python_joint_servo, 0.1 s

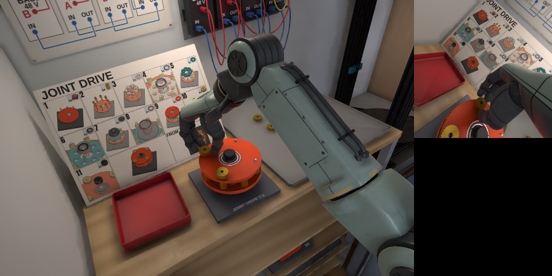R joints -4 7 115 10 -86 -14, 583 88 112, 0 0 -100, 94 35 0, 25, tips 9 35 146, 31 80 149, 7 79 149, -13 51 69. Torso joints 681. Base. Camera 155 265 504, 72 -31 -62, -48 -87 -11
arm.servo_j([-0.067, 0.115, 2.006, 0.173, -1.495, -0.241])
arm.gripper.move(0.025)
arm.move_thumb(0.009, 0.035, 0.146)
arm.move_index(0.031, 0.080, 0.149)
arm.move_middle(0.007, 0.079, 0.149)
arm.move_ring(-0.013, 0.051, 0.069)
torso.move(0.681)
base.move(0.000, 0.000, 0.000)

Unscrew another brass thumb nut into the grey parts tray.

arm.servo_j([-0.069, 0.115, 2.006, 0.169, -1.494, -0.237])
arm.gripper.move(0.032)
arm.move_thumb(0.018, 0.031, 0.149)
arm.move_index(0.031, 0.082, 0.150)
arm.move_middle(0.007, 0.082, 0.149)
arm.move_ring(-0.013, 0.050, 0.075)
